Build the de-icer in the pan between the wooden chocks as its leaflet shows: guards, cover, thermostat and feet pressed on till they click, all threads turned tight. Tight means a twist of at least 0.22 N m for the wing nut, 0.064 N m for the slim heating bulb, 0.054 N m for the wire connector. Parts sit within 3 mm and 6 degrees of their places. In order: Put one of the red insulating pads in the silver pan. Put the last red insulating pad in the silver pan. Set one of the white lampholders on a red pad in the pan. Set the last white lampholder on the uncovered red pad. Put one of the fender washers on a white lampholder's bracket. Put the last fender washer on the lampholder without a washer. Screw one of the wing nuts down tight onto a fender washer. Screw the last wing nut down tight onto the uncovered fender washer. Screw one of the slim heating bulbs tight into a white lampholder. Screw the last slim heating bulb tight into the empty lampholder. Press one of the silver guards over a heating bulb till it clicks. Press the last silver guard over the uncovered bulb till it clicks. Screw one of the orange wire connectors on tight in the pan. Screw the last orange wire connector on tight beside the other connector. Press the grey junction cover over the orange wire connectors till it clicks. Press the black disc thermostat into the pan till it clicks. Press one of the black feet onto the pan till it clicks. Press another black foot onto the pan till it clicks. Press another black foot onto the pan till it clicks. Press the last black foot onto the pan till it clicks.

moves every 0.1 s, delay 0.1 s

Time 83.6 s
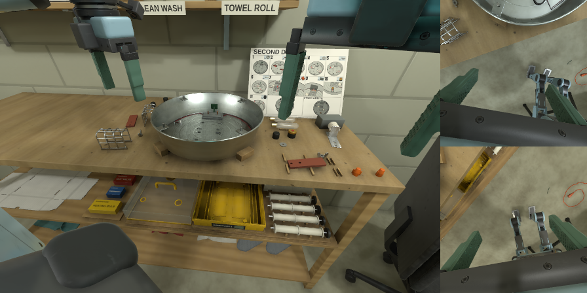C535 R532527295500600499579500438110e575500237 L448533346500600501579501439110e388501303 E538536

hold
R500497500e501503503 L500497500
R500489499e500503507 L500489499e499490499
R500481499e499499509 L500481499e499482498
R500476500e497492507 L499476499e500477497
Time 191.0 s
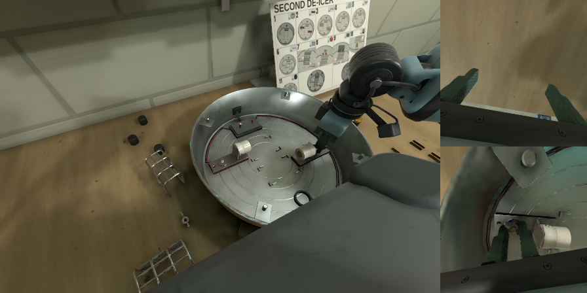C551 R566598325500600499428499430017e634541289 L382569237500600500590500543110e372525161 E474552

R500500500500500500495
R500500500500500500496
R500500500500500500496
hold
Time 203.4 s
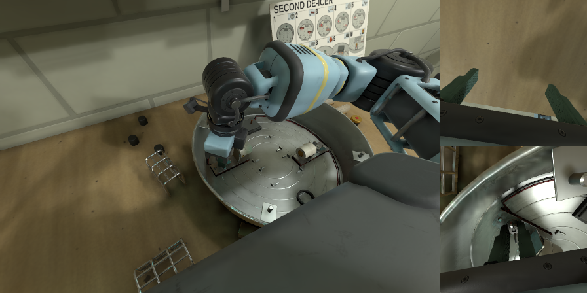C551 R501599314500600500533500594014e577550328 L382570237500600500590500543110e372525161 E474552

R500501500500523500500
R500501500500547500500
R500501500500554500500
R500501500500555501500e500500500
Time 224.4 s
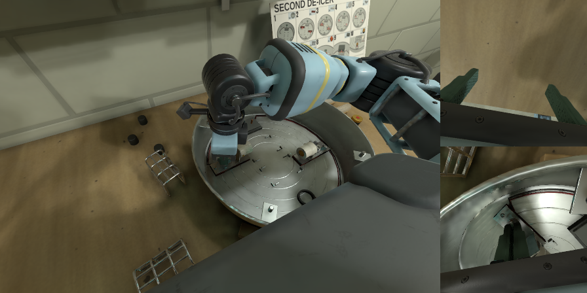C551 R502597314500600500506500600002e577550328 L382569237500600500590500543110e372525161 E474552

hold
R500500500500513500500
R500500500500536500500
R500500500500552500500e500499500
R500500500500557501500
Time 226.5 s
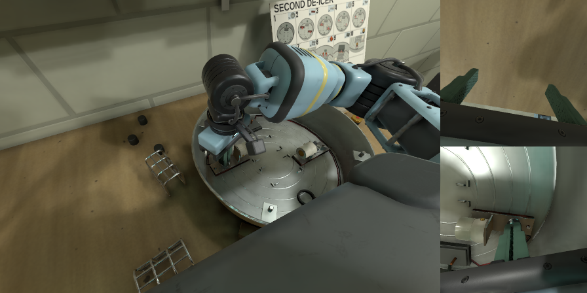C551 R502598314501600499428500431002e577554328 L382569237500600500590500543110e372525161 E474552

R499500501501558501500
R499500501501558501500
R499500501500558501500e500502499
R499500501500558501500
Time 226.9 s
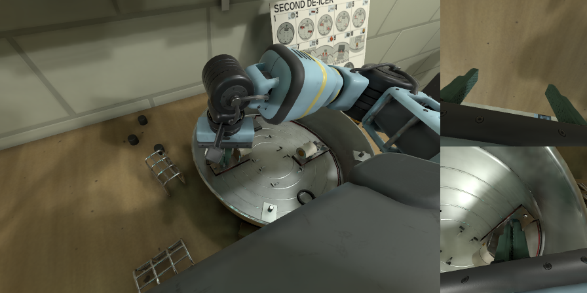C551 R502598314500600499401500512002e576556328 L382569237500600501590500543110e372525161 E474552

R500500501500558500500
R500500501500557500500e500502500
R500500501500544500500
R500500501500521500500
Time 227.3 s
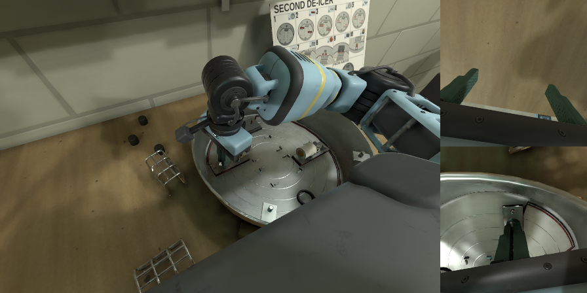C551 R501598314501600500448500586002e576557327 L382570237500600500590500543110e372525161 E474552

hold
hold
R500500501500500501526
hold
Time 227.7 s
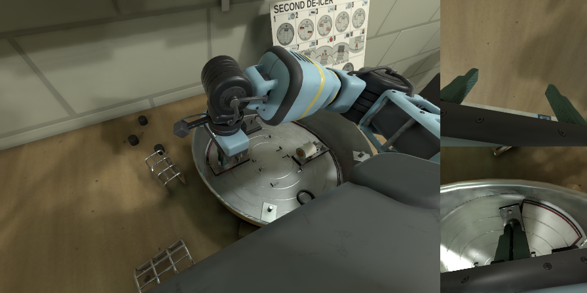C551 R501598314500600500453500588012e576557327 L382570237500600500590500543110e372525161 E474552

hold
R500500499
R500499499
R500494500
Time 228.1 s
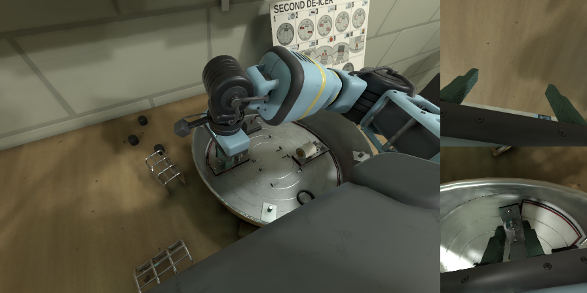C551 R501598314500600500453500588028e576558327 L382570237500600500590500543110e372525161 E474552

R500489500500496500500
R500492500500477499500
R500498500500456499500e499493501
R500500500501447500500e503485502
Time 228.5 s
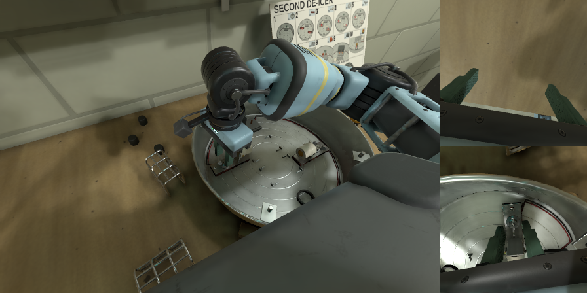C551 R501595314500600500433501574028e576556328 L382570237500600500590500543110e372525161 E474552

R500500500501446500500
R501500500500445499500
R500500500500445499500e500496500
R500500500500446500500
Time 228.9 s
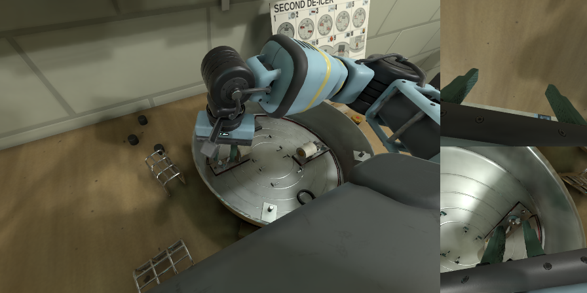C551 R502595314501600500400501499028e576552328 L382569237500600501590500543110e372525161 E474552

R500500500500446500500
R500500500500445500500
R500500500501445500500
R500500500501445500500e499496500
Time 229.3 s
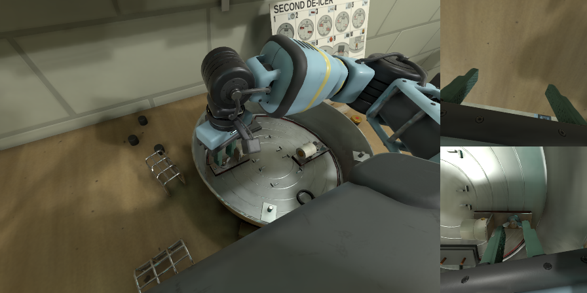C551 R501595314500600500433500425028e577551328 L382570237500600500590500543110e372525161 E474552

R500501500500449499500
R500506500500469499500
R500511500500489500495
R500508500
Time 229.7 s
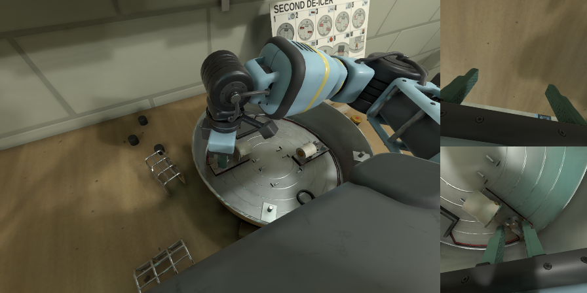C551 R501597314501600500486500401028e577551328 L382570237500600500590500543110e372525161 E474552

R500502500500501500495
R500500500500501500495
hold
R500500500500500500495
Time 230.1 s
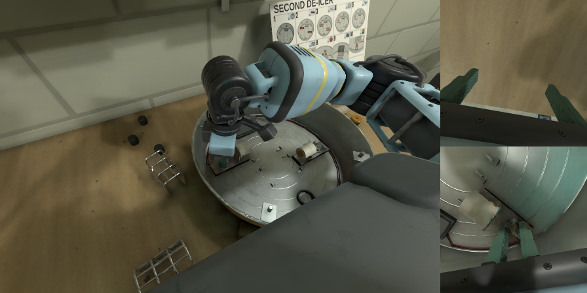C551 R502598314500600500486500401019e577552328 L382570237500600501590500543110e372525161 E474552

hold
R500500500500500500496
hold
R500500500500500500497
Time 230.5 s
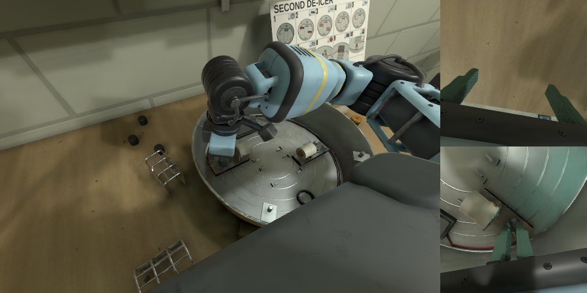C551 R502598314501600500487500401010e577552328 L382570237500600500590500543110e372525161 E474552

hold
R500500500500500500497
hold
hold
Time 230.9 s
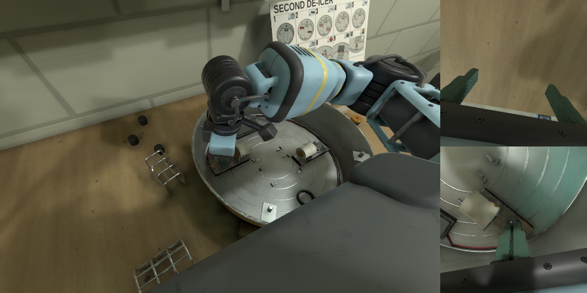C551 R502598314501600500487500401003e577552328 L382570237500600500590500543110e372525161 E474552

R500500500500504500500
R500500500500522501500
R500500500500542501504
R500500500500552501500e500500500
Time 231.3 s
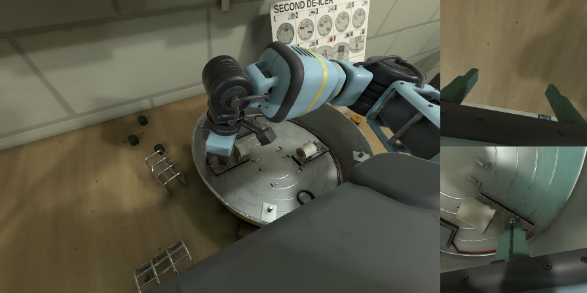C551 R502598314500600500464500407002e577552328 L382570237500600500590500543110e372525161 E474552

R500500500500554501500
R500500500500554500500
R500500500500550500504
R500500500500532500504
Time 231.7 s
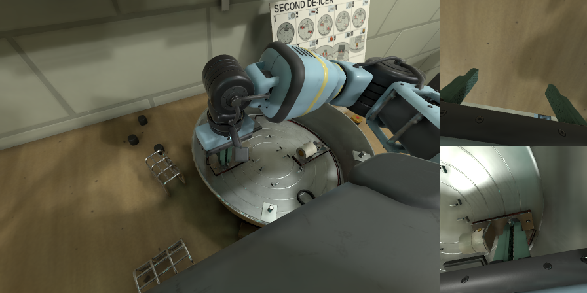C551 R502598314500600500408500460005e577553328 L382569237500600500590500543110e372525161 E474552

R500500500500512500504
R500500500500504500504
hold
R500500500500501500504
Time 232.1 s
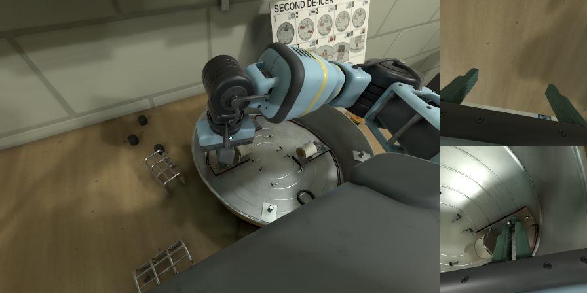C551 R502598314500600500403500478007e577554328 L382569237500600500590500543110e372525161 E474552

hold
R500500500500501500521
hold
hold
hold
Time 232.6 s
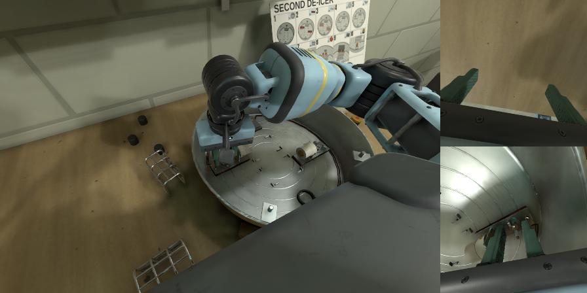C551 R502598314500600500402500478028e577554328 L382569237500600500590500543110e372525161 E474552

R500497500
R500479500
R502461501e499476503
R511459505500497500500e511465500
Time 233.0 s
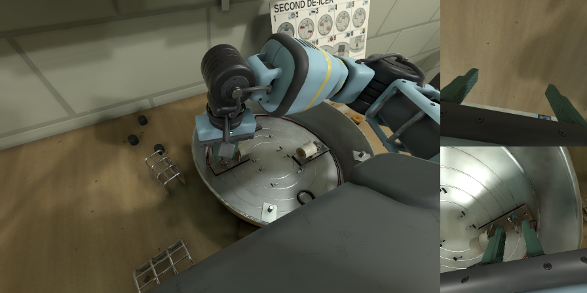C551 R502591314500600500402500478028e576552328 L382569237500600500590500543110e372525161 E474552

R522466511500492500512e525472496
R537479520500482500500e538488490
R549491527500472499500e550499484
R554495530500468499500e552500479
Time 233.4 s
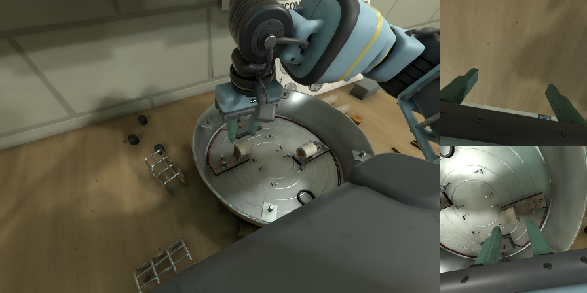C551 R514579321500600500409500459040e587541326 L382569237500600500590500543110e372525161 E474552

R555497529500467499500
R554497529500467500500
R554496529500467499500
R555496530501467499500
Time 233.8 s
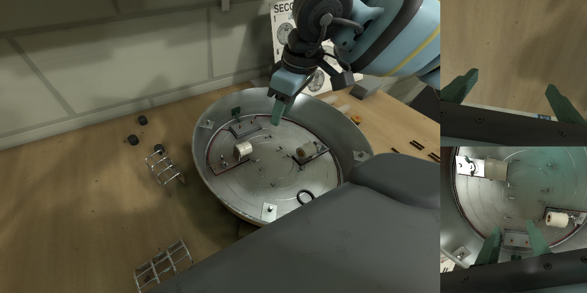C551 R538577334499600500440499420040e609542316 L382569237500600501590500543110e372525161 E474552

R554497530501467499500
R554496530500467499500
R554497529500467499500
R554500529501467500500
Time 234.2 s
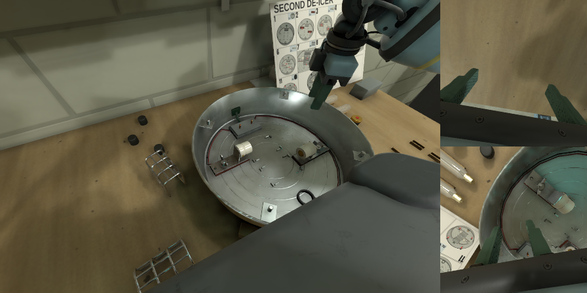C551 R563576347500600500485499401040e622542304 L382569237500600501590500543110e372525161 E474552

R552506529501468499500
R547520526500471499500
R541532523500475499500
R532536518501483499500
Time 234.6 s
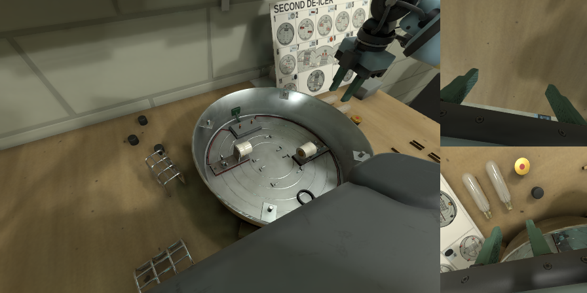C551 R585582359499600499530500405040e628542297 L382569237500600501590500543110e372525161 E474552

R523531513501491500500
R512518507500496500500
hold
R499501501
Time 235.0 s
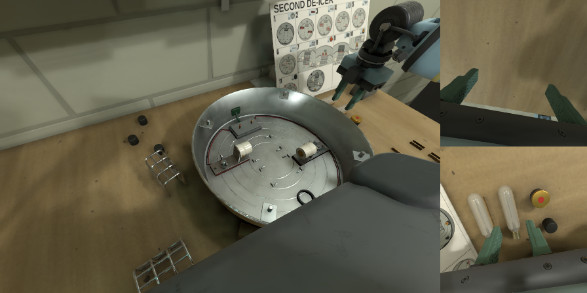C551 R594592364500600499542500409040e629543295 L382569237500600500590500543110e372525161 E474552

hold
R499502500
R499510500
R499519501501499499500
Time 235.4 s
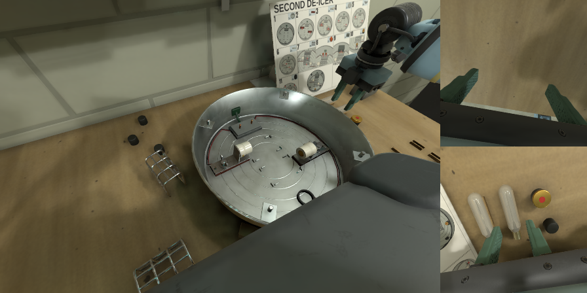C551 R593593364500600500542500409040e629543295 L382569237500600500590500543110e372525161 E474552

R499520501
R499517501
R500512500
R501507500
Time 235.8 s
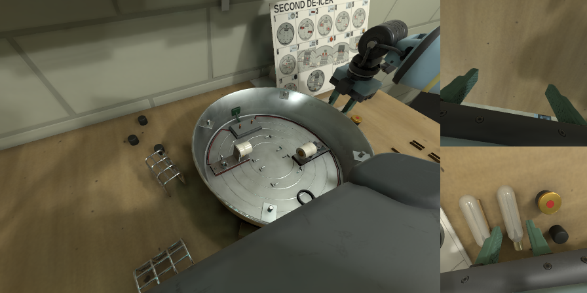C551 R593601364501600500543500410040e629545295 L382569237500600500590500543110e372525161 E474552

R500504500
R500502500500500500495
hold
R500500500500500500495
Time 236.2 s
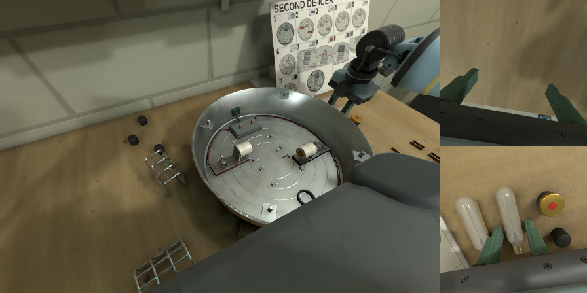C551 R593603364501600501543500410035e629545295 L382569237500600500590500543110e372525161 E474552

hold
R500500500500500500495
hold
R500500500500500500495
